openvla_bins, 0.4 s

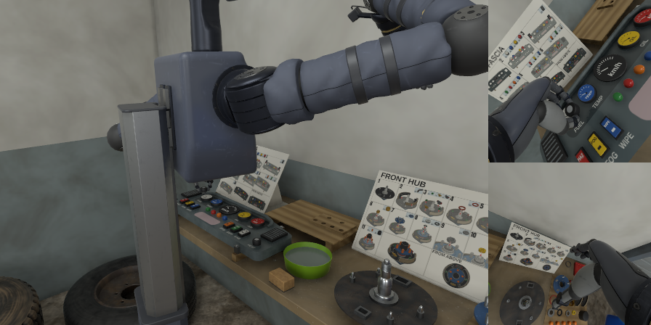R 387 -189 841, 3 96 27, 91 -13 39, 96, tips 15 -12 123, 21 106 124, 4 106 125, -13 107 122, -28 104 102. L -178 115 1528, 3 96 28, -95 12 -29, 14, tips 16 -26 124, 16 -66 125, 6 -45 62, -10 -43 56, -22 -42 51. Base. Camera 1492, -3 -96 -27

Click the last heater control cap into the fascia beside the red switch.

128 128 128 128 128 128 255 128 128 128 128 128 128 128 128 128 128 128 128 128 128 128 49 123 156 128 113 124 0 128 128 128 128 128 128 128 128 128 128 128 128 128 128 128 128 128 128
